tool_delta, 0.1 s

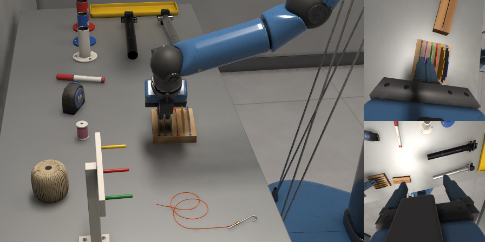R -112 581 1587, 0 100 0, -6 0 100, 94. L -25 800 1240, -4 87 50, 100 1 8, 5. Camera 854, 1 55 83, 100 -2 0

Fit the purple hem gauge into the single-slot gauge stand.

R500500500 L498501504500500500503
